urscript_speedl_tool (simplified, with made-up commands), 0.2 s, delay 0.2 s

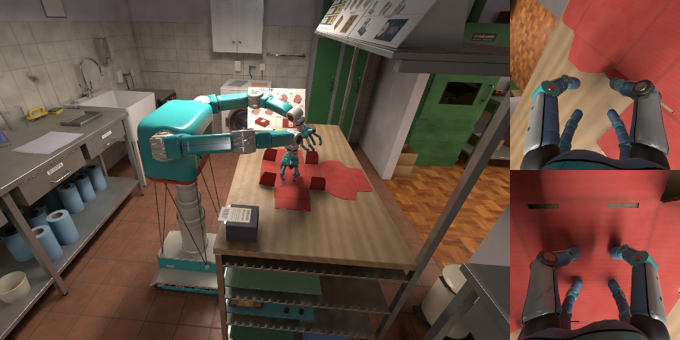R 189 673 1051, 0 100 1, -63 0 77, 62, tips 0 -37 123, 37 0 123, 0 38 123, -37 0 123. L 346 599 1251, 57 81 -15, -26 1 -97, 60, tips 0 36 123, 36 0 123, 0 -37 123, -37 0 123. Base. Camera 688, 1 52 85, 100 -3 0

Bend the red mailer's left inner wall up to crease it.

right: speedl(in_tool([0.000, 0.000, 0.000, 0.00, 0.00, 0.00]), a=5)
right: rq_move(136)
right: set_thumb([0.000, 0.000, 0.000])
right: set_index([0.000, 0.000, 0.000])
right: set_middle([0.000, 0.000, 0.000])
right: set_ring([0.000, 0.000, 0.000])
left: speedl(in_tool([-0.101, -0.074, -0.060, -0.37, -0.05, 0.56]), a=5)
left: rq_move(134)
left: set_thumb([0.000, 0.000, 0.000])
left: set_index([0.000, 0.000, 0.000])
left: set_middle([0.000, 0.000, 0.000])
left: set_ring([0.000, 0.000, 0.000])
set_base([0.000, 0.000, 0.00])
